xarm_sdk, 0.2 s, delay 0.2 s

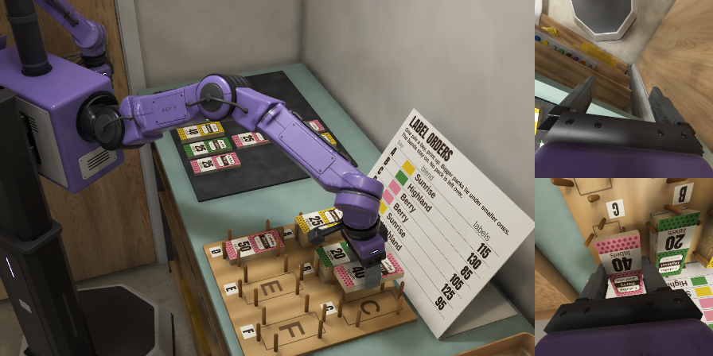R 133 -843 961, 14 -9 -99, 57 82 1, 57. L 310 130 935, 0 0 -100, 26 97 0, 94. Base. Camera -640 -1158 1831, 64 46 -62, 58 -81 0
right.set_servo_cartesian([133.1, -842.9, 960.5, 179.6, 9.9, 145.3])
right.set_gripper_position(515)
left.set_servo_cartesian([310.0, 129.8, 934.8, -179.9, -0.1, 165.2])
left.set_gripper_position(850)
base.move(0.0, 0.0, 0.0)

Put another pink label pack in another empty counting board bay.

right.set_servo_cartesian([117.5, -862.9, 949.8, 180.0, 10.2, 145.2])
right.set_gripper_position(426)
left.set_servo_cartesian([310.0, 130.3, 934.6, -179.9, -0.1, 165.2])
